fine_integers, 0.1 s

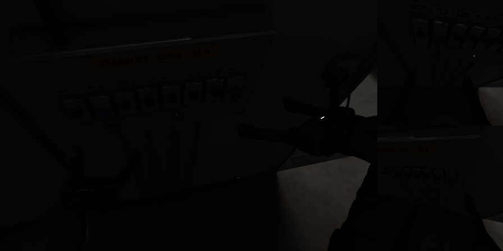R 387 -259 1342, 75 9 -66, 12 -99 0, 124. L 495 92 1222, 72 -27 -64, -36 -93 0, 124. Camera 198 47 1769, 47 -27 -84, -44 -90 4
38696,-25909,134161,-28152,-1676,-12763,12400,49454,9245,122217,26685,-4902,12505,12400

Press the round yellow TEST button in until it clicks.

38710,-25911,134154,-28159,-1669,-12766,12400,48983,9398,122515,26726,-4914,12436,12400
